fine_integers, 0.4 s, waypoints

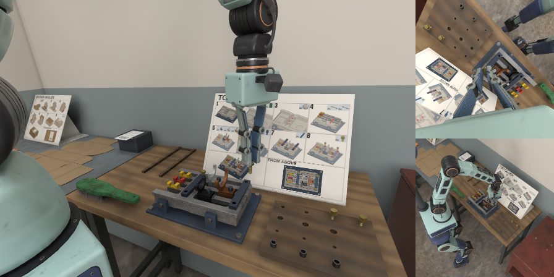R 436 -81 154, -1 0 -100, -95 31 1, 12. Base. Camera 53 -311 360, 68 64 -34, 67 -74 -6
43614,-8142,15404,18415,-25417,-96,1177,0,0,0

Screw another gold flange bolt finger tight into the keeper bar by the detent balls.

40556,-3733,15480,27091,-15887,-233,709,-2,5,1
